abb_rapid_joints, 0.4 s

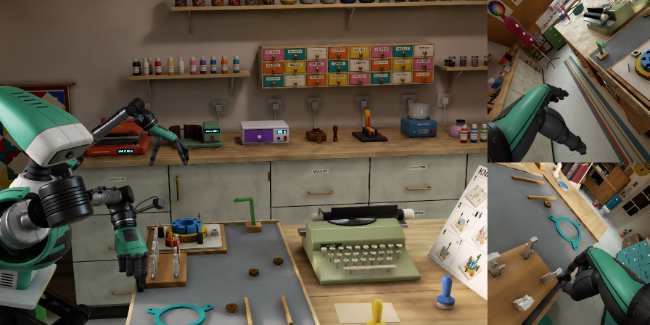R joints 143 49 -119 141 93 -106 152, 363 -207 43, 0 0 -100, 35 -94 0, 4, tips 15 33 124, 16 60 125, 7 44 70, -10 40 62, -21 39 56. L joints 113 99 -63 115 94 -88 17, 418 431 200, 0 -1 -100, -100 0 0, 96, tips 15 12 123, 21 -106 124, 4 -106 125, -13 -107 122, -28 -104 102. Torso joints 168. Base. Camera 527 -1713 701, 7 97 -23, 100 -8 -2
T_ROB_R: MoveAbsJ [143.3,49.0,-118.6,140.9,92.5,-106.3,152.3], vmax, fine, tool0;
T_ROB_R: g_MoveTo 3.6;
T_ROB_R: Set_thumb [15.1,33.1,123.7];
T_ROB_R: Set_index [16.1,59.7,124.5];
T_ROB_R: Set_middle [6.6,43.6,69.9];
T_ROB_R: Set_ring [-9.5,40.2,61.9];
T_ROB_R: Set_little [-20.5,39.2,55.7];
T_ROB_L: MoveAbsJ [112.8,99.1,-63.1,114.9,94.2,-88.3,17.1], vmax, fine, tool0;
T_ROB_L: g_MoveTo 96.0;
T_ROB_L: Set_thumb [15.1,12.0,123.1];
T_ROB_L: Set_index [21.1,-105.7,124.2];
T_ROB_L: Set_middle [4.0,-106.2,125.3];
T_ROB_L: Set_ring [-12.5,-106.9,121.6];
T_ROB_L: Set_little [-28.1,-104.4,102.2];
Set_torso [167.9];
Set_base [0.0,0.0,0.0];

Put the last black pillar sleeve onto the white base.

T_ROB_R: MoveAbsJ [144.4,49.4,-117.3,140.7,94.2,-107.3,151.4], vmax, fine, tool0;
T_ROB_R: g_MoveTo 0.0;
T_ROB_R: Set_thumb [16.1,45.7,119.9];
T_ROB_R: Set_index [17.8,47.8,120.9];
T_ROB_R: Set_middle [6.6,43.7,65.9];
T_ROB_R: Set_ring [-9.5,40.2,57.9];
T_ROB_R: Set_little [-20.5,39.7,52.6];
Set_base [0.0,0.1,0.0];
